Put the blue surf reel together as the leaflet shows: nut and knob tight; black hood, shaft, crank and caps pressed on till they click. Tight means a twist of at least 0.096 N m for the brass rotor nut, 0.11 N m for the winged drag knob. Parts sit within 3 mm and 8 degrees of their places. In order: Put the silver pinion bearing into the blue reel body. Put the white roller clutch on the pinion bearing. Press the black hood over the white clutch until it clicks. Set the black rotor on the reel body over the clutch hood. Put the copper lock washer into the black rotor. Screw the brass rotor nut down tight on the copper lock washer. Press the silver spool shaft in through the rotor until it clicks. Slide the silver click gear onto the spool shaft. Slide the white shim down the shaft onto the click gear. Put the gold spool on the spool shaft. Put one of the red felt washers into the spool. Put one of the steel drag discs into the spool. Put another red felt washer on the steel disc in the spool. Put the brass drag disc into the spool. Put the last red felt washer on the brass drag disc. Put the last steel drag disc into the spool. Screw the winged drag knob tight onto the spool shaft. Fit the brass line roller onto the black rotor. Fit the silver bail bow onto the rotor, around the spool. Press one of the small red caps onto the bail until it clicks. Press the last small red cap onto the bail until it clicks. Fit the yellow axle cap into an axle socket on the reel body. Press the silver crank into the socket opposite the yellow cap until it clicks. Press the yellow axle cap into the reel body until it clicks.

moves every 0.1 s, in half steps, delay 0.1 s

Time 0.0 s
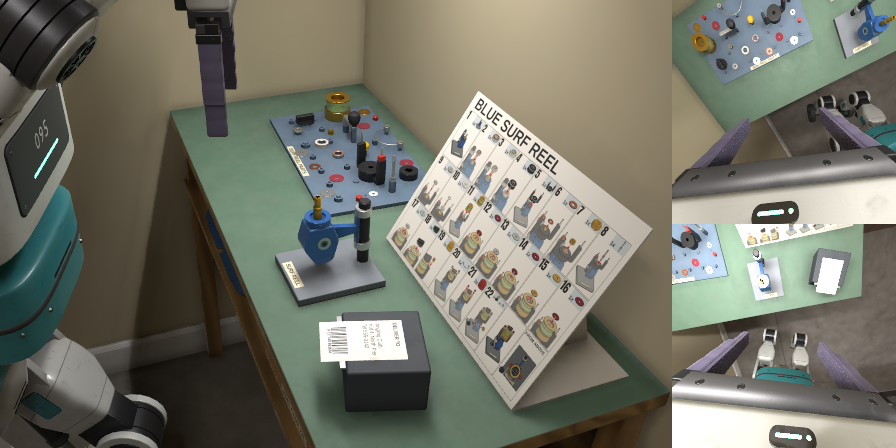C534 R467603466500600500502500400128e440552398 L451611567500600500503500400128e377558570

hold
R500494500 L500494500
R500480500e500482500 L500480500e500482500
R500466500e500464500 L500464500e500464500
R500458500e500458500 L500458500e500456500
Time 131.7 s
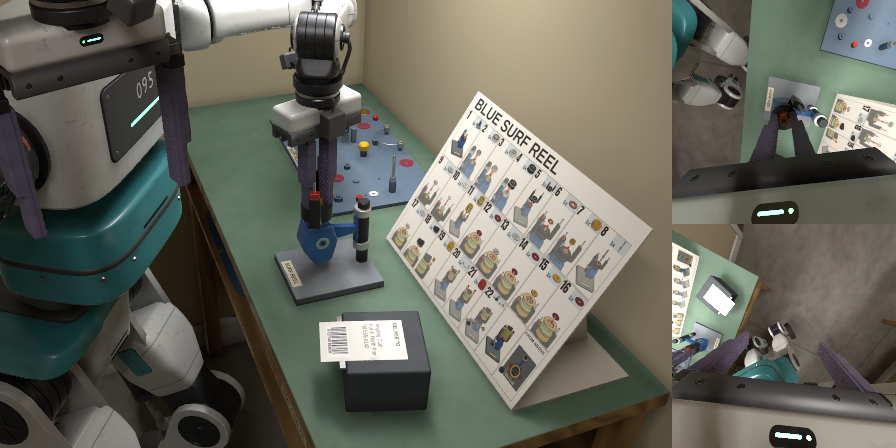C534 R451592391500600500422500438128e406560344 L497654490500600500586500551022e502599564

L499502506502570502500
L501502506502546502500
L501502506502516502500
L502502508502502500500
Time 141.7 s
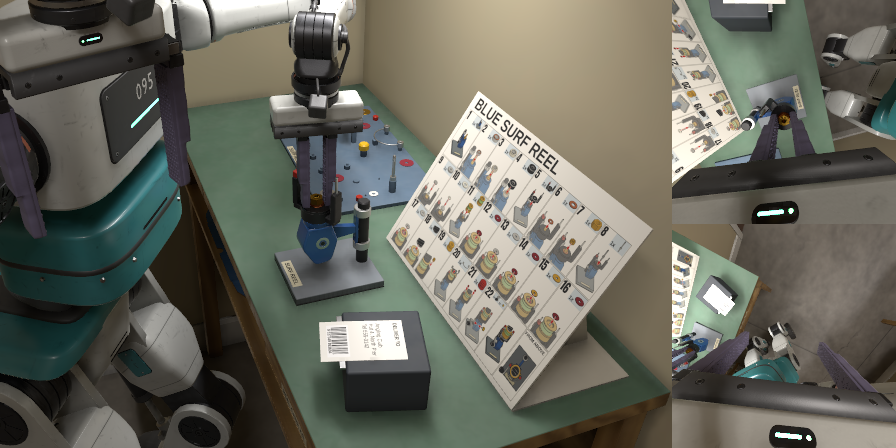C534 R451592392500600500422500438128e406560344 L497654490500600501402500480022e501596564

L502502500500510500500
L502502500500540500500
L502504500500566500500
L502504500500574500500
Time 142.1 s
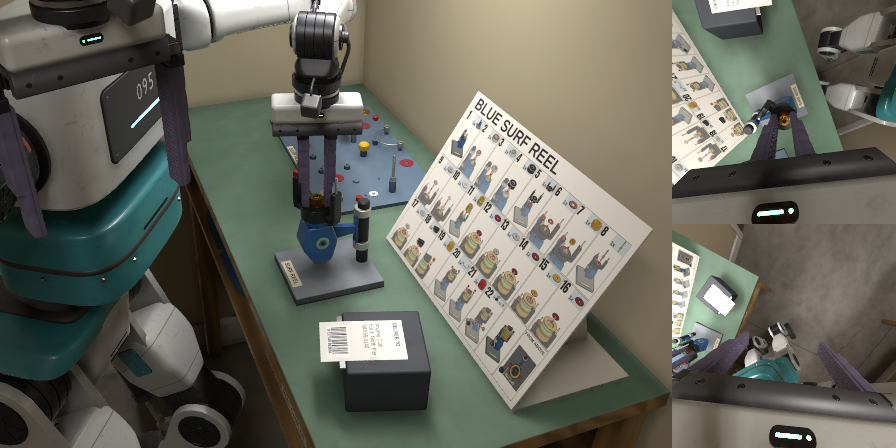C534 R451592392500600500422500438128e406560344 L497654490500600501400500500022e501597564

L502504500500574500500
L502504502500574502500
L500504502500576502500
L500504500500576500500
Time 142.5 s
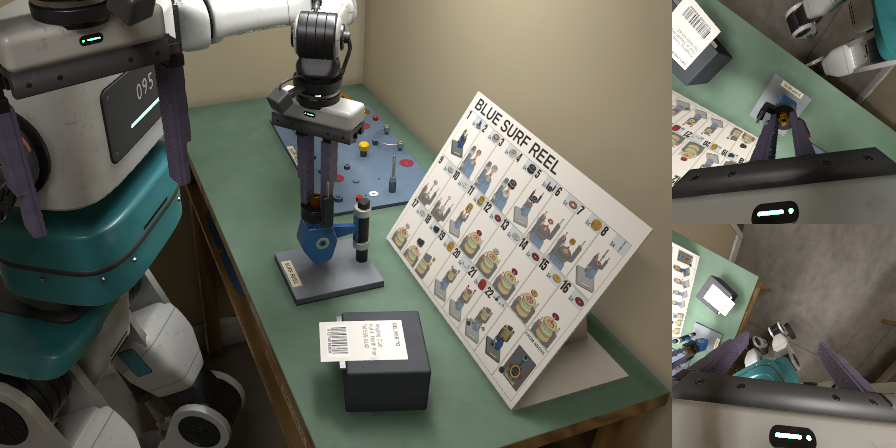C534 R451592392500600500422500438128e406560344 L497654490499600501420499560022e501599564

L500504500500576500500
L500504500500576500500e500500500
L500504502500576500500
L500504502500574502500
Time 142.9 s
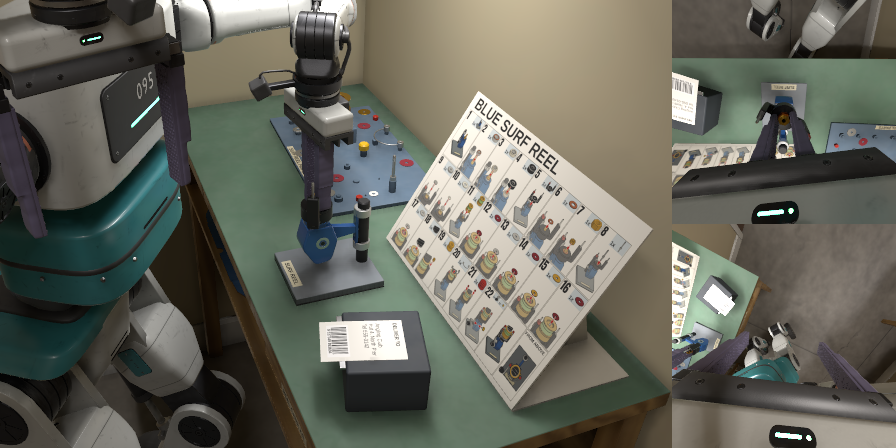C534 R451591392500600500422500438128e406560344 L497654490500600501458499591022e502599564

L498504502500574502500
L498504502500576500500
L498504502502576500500
L498504502502576502500
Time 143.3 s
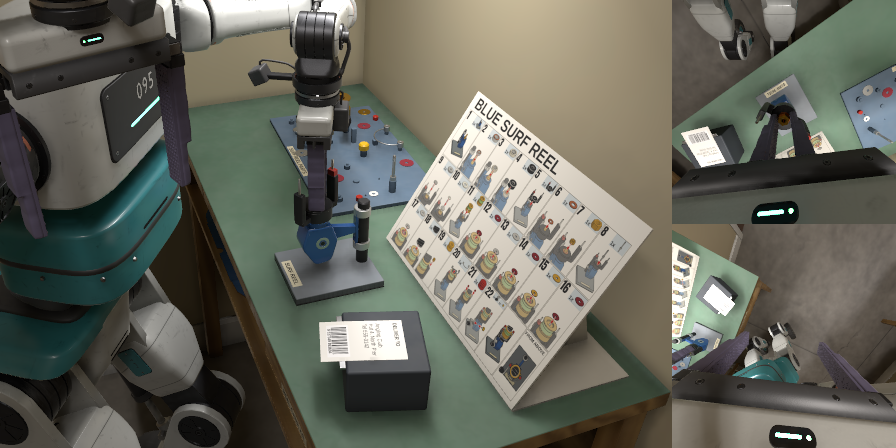C534 R451592392500600500422500438128e406560344 L497654490500600500521500598022e502600564

L499504504500576502500e498500502
L499504504500574502500
L499504504502574502500
L501504504502576502500
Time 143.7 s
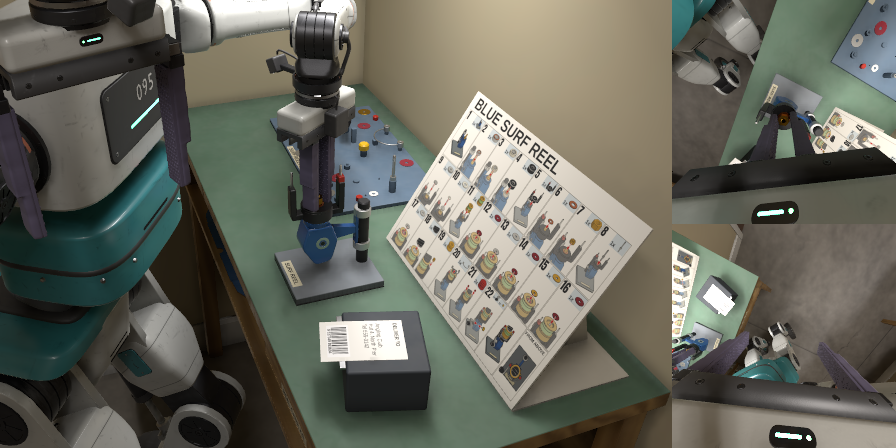C534 R451592392500600500422500438128e406560344 L497654490500600500565500576022e502600564

L501504504502576502500
L501504506500574500500
L501504506500562500500
L501504506502534500500
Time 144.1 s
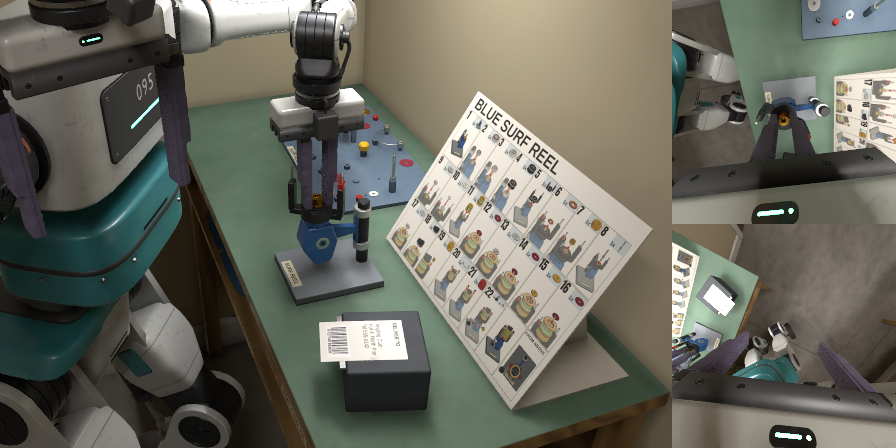C534 R451592392500600500422500438128e406560344 L497654490499600500597501525022e502602564

hold
hold
L500500502500500500500
hold
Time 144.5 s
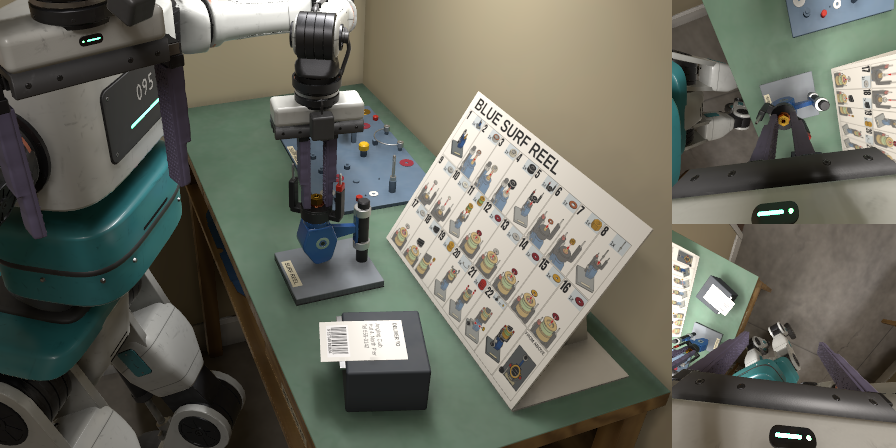C534 R451592392500600500422500438128e406560344 L497654490500600500598500521022e502602563

hold
hold
L500500500500500500500
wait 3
L500500500500500500510
hold
L500500500500498500500
L500502502502466500500
L501504504504426499500
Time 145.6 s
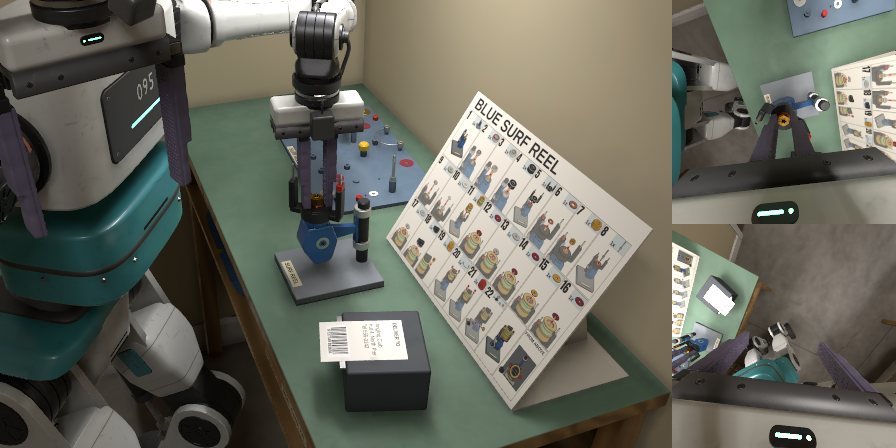C534 R452592392500600500422500438128e406560344 L497654490500600500597500526028e502602563

L501504504502404500492
L501504504500398500500
L500504502500398500500e498494502
L500504502502400500500
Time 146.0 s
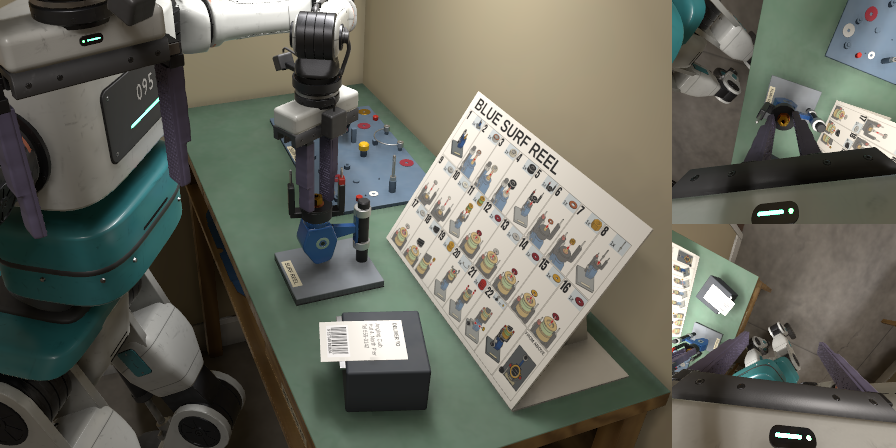C534 R451592392500600500422500438128e406560344 L497654490499600500563500578032e502602563

L500504502502400500500
L500504502502398500500
L500504502502398500500
L500504502502398500500e500492500
